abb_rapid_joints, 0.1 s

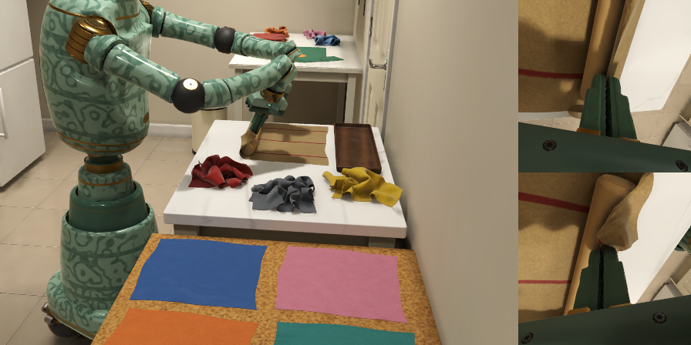R joints 73 17 -57 67 135 -141 -16, 516 -104 899, -37 18 -91, -84 -48 25, 2. L joints 83 13 -76 60 138 -136 8, 522 98 898, -37 0 -93, -93 1 37, 2. Torso joints 293. Base. Camera 663 -1793 1461, -7 92 -38, 100 8 2
T_ROB_R: MoveAbsJ [73.0,16.7,-57.5,67.5,135.3,-141.1,-15.6], vmax, fine, tool0;
T_ROB_R: g_MoveTo 1.7;
T_ROB_L: MoveAbsJ [83.4,12.8,-76.0,60.4,138.3,-135.5,8.4], vmax, fine, tool0;
T_ROB_L: g_MoveTo 2.1;
Set_torso [293.0];
Set_base [0.0,0.0,0.0];

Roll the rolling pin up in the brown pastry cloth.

T_ROB_R: MoveAbsJ [72.3,15.9,-54.9,64.1,135.5,-141.5,-24.9], vmax, fine, tool0;
T_ROB_R: g_MoveTo 0.0;
T_ROB_L: MoveAbsJ [83.4,11.7,-75.8,57.7,138.1,-136.0,7.0], vmax, fine, tool0;
T_ROB_L: g_MoveTo 5.0;
Set_base [-0.1,-0.1,0.0];
